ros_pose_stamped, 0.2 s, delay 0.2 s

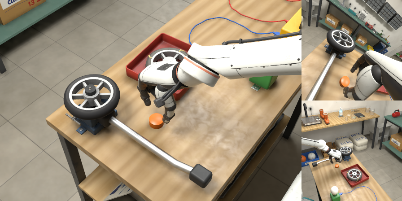R 586 54 72, 0 0 -100, 98 -20 0, 37, tips 21 26 176, 22 107 178, 9 62 105, -14 57 93, -30 56 84. Camera 171 565 878, 42 -49 -76, -77 -64 -1
pose: {position: {x: 0.5856, y: 0.0538, z: 0.0721}, orientation: {x: -0.773, y: -0.634, z: 0.001, w: 0.002}}
gripper: {position: 0.0372}
thumb: {thumb_x: 0.0210, thumb_y: 0.0259, thumb_z: 0.1762}
index: {index_x: 0.0217, index_y: 0.1069, index_z: 0.1781}
middle: {middle_x: 0.0089, middle_y: 0.0619, middle_z: 0.1051}
ring: {ring_x: -0.0138, ring_y: 0.0572, ring_z: 0.0935}
little: {little_x: -0.0299, little_y: 0.0558, little_z: 0.0842}

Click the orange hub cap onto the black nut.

pose: {position: {x: 0.5859, y: 0.0530, z: 0.0653}, orientation: {x: -0.773, y: -0.634, z: 0.001, w: 0.001}}
gripper: {position: 0.0376}
thumb: {thumb_x: 0.0209, thumb_y: 0.0258, thumb_z: 0.1762}
middle: {middle_x: 0.0089, middle_y: 0.0619, middle_z: 0.1047}
ring: {ring_x: -0.0139, ring_y: 0.0573, ring_z: 0.0937}
little: {little_x: -0.0300, little_y: 0.0560, little_z: 0.0840}
